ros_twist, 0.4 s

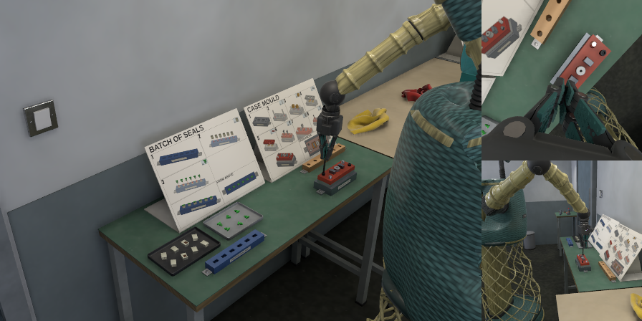R 683 -73 144, 0 1 -100, -76 -65 0, 5. Base. Camera -655 904 1058, 78 -37 -50, -43 -90 0

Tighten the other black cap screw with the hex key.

twist: {linear: {x: -0.027, y: -0.005, z: 0.000}, angular: {x: -0.01, y: -0.01, z: -2.00}}
gripper: {position: 0.000}
cmd_vel: {linear: {x: 0.000, y: 0.000}, angular: {z: 0.000}}
